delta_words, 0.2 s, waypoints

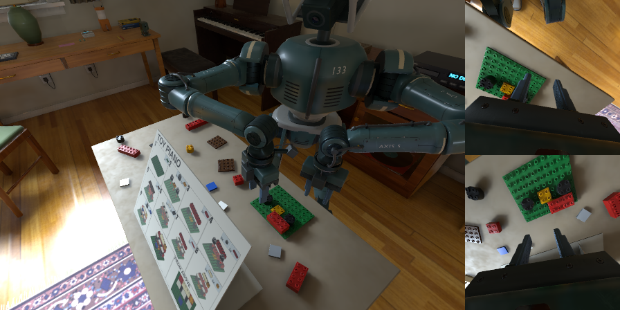R 54 517 423, 0 100 -1, 44 -1 -90, 45. L 232 561 440, 1 100 0, 81 0 -59, 45. Base. Camera 633, -2 66 75, 100 4 0

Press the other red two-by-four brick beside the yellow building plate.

R left 54 away 34 cw 5 L left 24 down 3 near 55 tipaway 0
